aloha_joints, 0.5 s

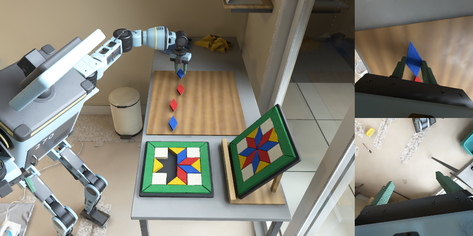R joints 149 72 -77 129 -58 112 -103, 332 -317 251, 0 0 -100, 20 98 0, 110. L joints 103 104 -77 68 97 -86 -116, 262 786 58, 0 0 -100, 98 17 0, 39. Torso joints 330. Base. Camera 977 -474 988, -38 64 -67, 86 51 0
[1.796, 1.813, -1.353, 1.184, 1.687, -1.496, -2.021, 0.35, 2.595, 1.253, -1.348, 2.256, -1.005, 1.962, -1.805, 1.00, 0.330, 0.000, 0.000, 0.000]

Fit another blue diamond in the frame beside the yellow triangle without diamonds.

[1.748, 1.854, -1.296, 1.606, 1.685, -1.471, -1.435, 0.30, 2.596, 1.252, -1.347, 2.255, -1.004, 1.963, -1.805, 1.00, 0.329, 0.000, 0.000, 0.000]
